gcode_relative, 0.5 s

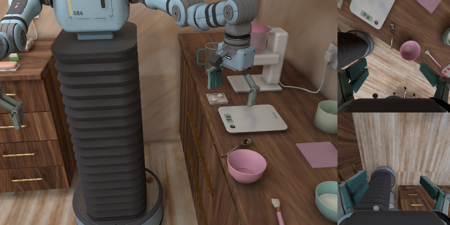R 553 -212 189, 0 0 -100, 0 -100 0, 120. L 524 419 230, -2 3 -100, 84 54 0, 120. Camera 1243 185 640, -84 7 -53, 9 100 -1

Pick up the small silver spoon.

T1 G91 G1 X0.1 Y0.3 Z-48.4
T2 G91 G1 X-0.1 Y-0.3 Z-47.6
